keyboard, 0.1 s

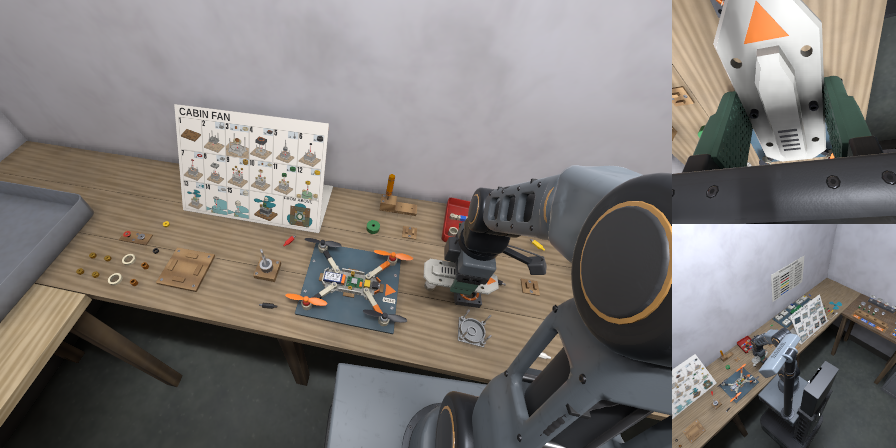R 250 569 319, 1 100 0, -21 0 -98, 57. Base. Head 8 52. Camera 748, 0 79 62, 100 0 0

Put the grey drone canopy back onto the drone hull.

> a26 w4 x10
